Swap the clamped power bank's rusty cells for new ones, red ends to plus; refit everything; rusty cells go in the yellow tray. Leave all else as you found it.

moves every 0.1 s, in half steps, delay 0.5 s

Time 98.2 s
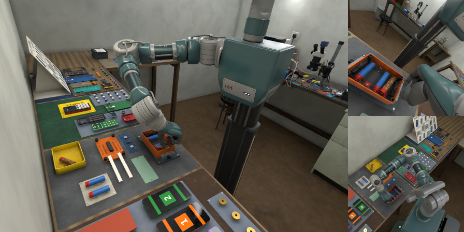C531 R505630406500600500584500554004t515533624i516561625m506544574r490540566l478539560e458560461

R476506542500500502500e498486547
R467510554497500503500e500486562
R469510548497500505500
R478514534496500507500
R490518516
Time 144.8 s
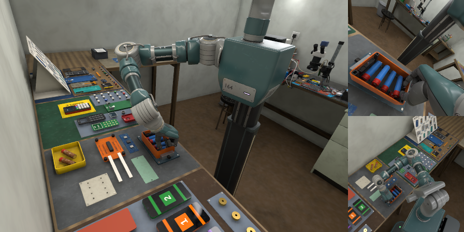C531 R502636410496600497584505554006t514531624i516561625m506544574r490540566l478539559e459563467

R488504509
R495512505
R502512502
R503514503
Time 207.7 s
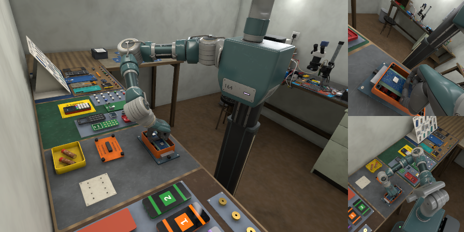C531 R495639422499600502583500556004t518533606i518560608m507545563r490543556l478542550e459562477

Ri500503500
Rt500494500
Rt499493500i499501501
Ri499501500
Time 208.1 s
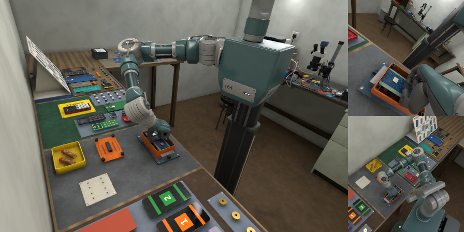C531 R495639423498600502583500556006t518532606i518562608m507545563r490543556l478542550e459562477

R498502498t499492501i499502500
R498492498
R497478497t499492502i499503501m500499511r500497510l501498508
R497466497t500497501i500499500l501497509
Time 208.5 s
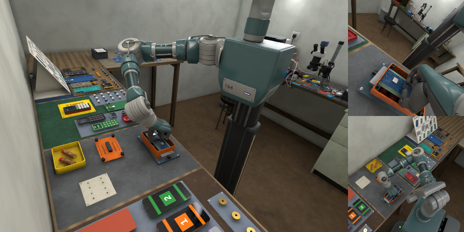C531 R495638423498600501583501556009t518531605i518564607m507545563r490543556l478542550e459561477

R492458498t500506499i501494498m500500507r500499506l500499506
R468468495500502500500t500501500i500501500m499500503r500500503l500500503
R437484490t500501500i500501500l500500501
R409500483500504498500t500500501i499503501m500500501
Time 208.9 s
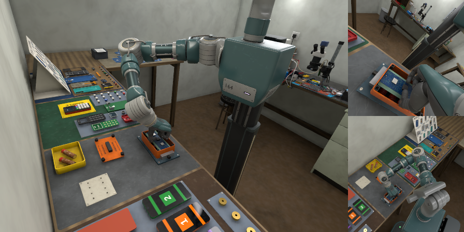C531 R495637423498600501583501556015t517525606i517566607m507545563r490543556l478542551e459561478

R396508480498504498500e497494485
R390510479498504500500
R389510481500504502500
R389510481500504502500
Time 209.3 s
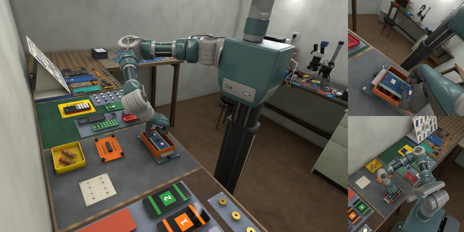C531 R490630422498600501584501555013t517526606i518565607m506543574r490540565l479539559e459558479

R391510481500504502500
R411520484
R439530488500502502500
R469536493
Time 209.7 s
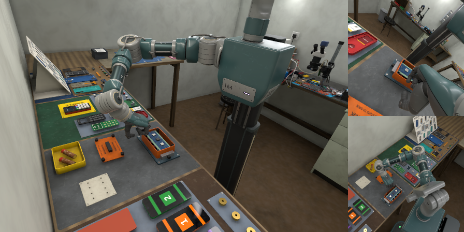C531 R465632417500600501585499552013t517527607i517566608m506543574r490540566l479539560e459558475

R488532497
R500522500
R502508500
hold
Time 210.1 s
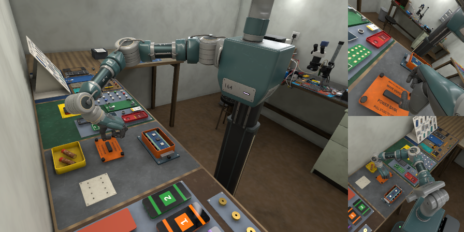C531 R447635414501600500586499550013t517527607i517566608m506543574r490540566l479539560e458560466

hold
hold
hold
hold
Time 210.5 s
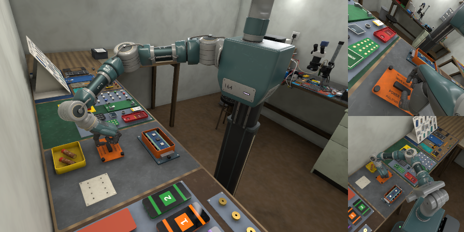C531 R444641414500600500587500550013t517527607i517566608m506543574r490540566l479539560e459563463

R504512499
R504524499t500503500i500497500
R504528501t501505500i501495500
R504522501
R504512501t500503500i500495500
R504504501i500495500
R502500500t500502500i499500500
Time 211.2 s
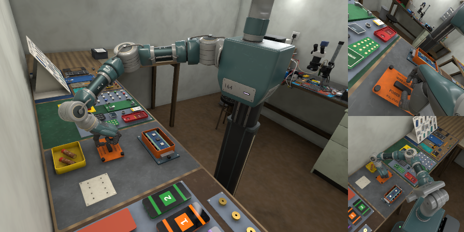C531 R444643413500600500587500550013t517527607i517566608m506543574r490540566l479539560e459564463

Rt500500499i500499499r500500499
Rt501502498i501497498m500500497r500500497l500500498
Ri501496498l501500497
Rt501504499i501495499m500500497r500500497
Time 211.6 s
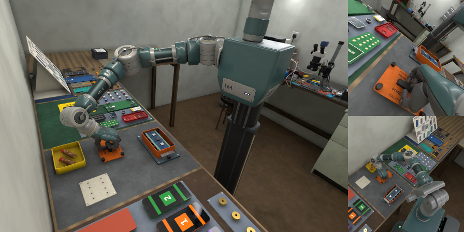C531 R444646414500600500587500550005t517532607i518561608m506543574r490540566l479539560e459565462

Rm500500497r500500497l501501497
Rm500500497r500500497
Rt500504498m500500497r500500497l500500498
Rm500500497r500500497l500500498
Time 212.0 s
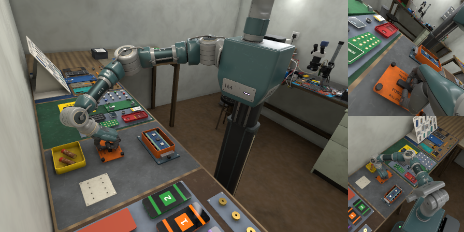C531 R444647414500600500587500550005t518532606i518560607m506544572r490540564l479539558e459565462

hold
Rm500500497r500501498l500501498
R504492501
R504482501
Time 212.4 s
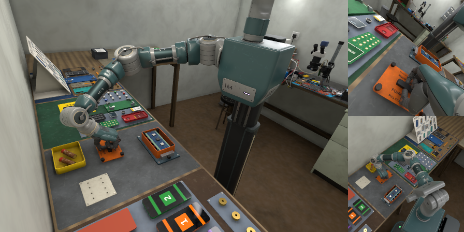C531 R444647414500600500587500550004t518532606i519559608m507544568r490540560l479540555e459565462

R502466500m500501498r499501499l500501499
R504450499
R512438501
R526436504i501495497r500501499
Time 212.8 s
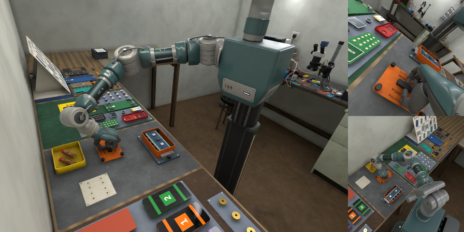C531 R444646414500600500587500550004t518532606i519559608m507544565r490540558l479541552e459565462

R551454510500498500500e498476534
R577474513e499480539
R594490517500498500500
R601496517500498500500
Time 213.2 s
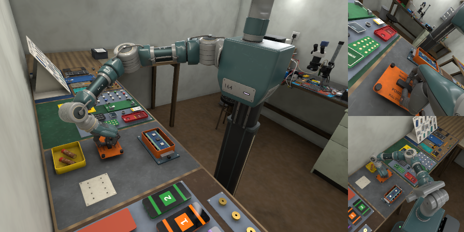C531 R444639414500600500587500550004t518533606i519560608m507545563r490541557l478542551e459561465

R605498518500496498500
R607498518
R607498518500498498500
R603498517500498500500
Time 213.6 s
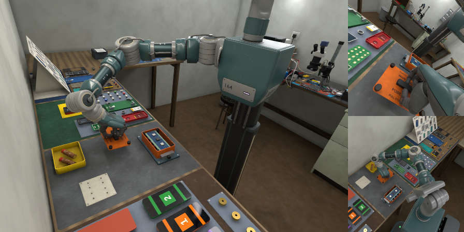C531 R458631416499600500586501551004t518533606i519560608m507545563r490542556l478542551e458557473

R589500516
R569502512500498498500
R543510508
R522518503
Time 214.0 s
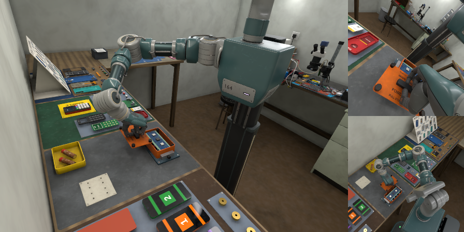C531 R477631419499600500585500553004t518533606i519560608m507545563r490542556l478542551e459557479

R508514502
hold
hold
R504498499
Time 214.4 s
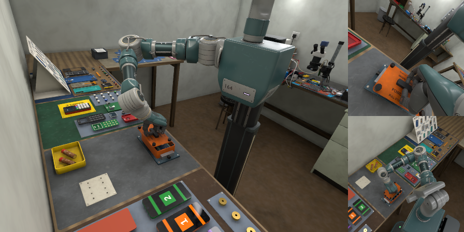C531 R493631422500600500584500554004t518533606i519560608m507545563r490542556l478542551e459559480

hold
hold
hold
hold
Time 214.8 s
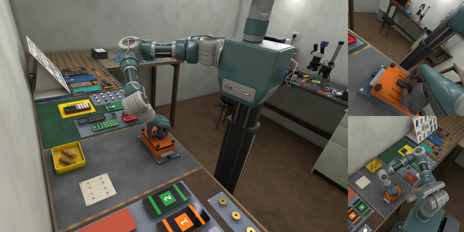C531 R494634422500600500584500554004t518533606i519560608m507545563r490542556l478542551e460560479

R504500499502500498500
R504500499503500497500
R504500499503500495500
R504500499
R504502499
R502504500
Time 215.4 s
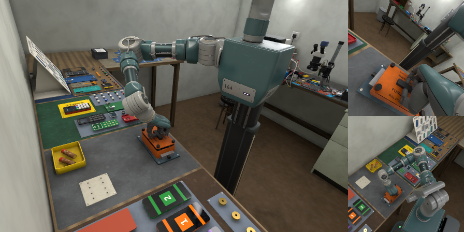C531 R495634422501600501584498554004t518533606i519560608m507545563r490542556l478542551e459560479

R502506500
hold
hold
hold
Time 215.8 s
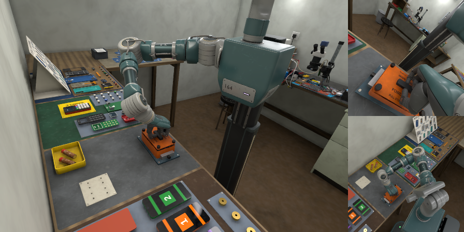C531 R495634422503600502584496554004t518533606i519560608m507545563r490542556l478542551e459560478

hold
hold
hold
hold
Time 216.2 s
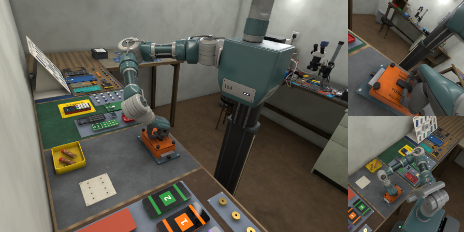C531 R495635422503600502584496554004t518533606i519560608m507545563r490542556l478542551e459561478

hold
R502494500
R502488500
Rt500503499i501494497r500501499
